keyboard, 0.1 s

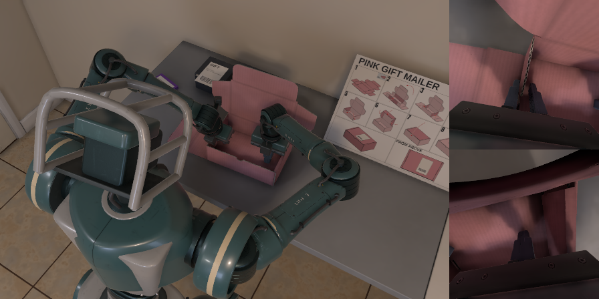R 139 1089 789, 0 100 0, 90 0 -44, 0. L -14 1086 871, 20 91 36, 89 -1 -46, 20. Base. Camera 1964, 0 80 60, 100 0 0

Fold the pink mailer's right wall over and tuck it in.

R> f2 L> a4 r22 s4 k3 q1 j1
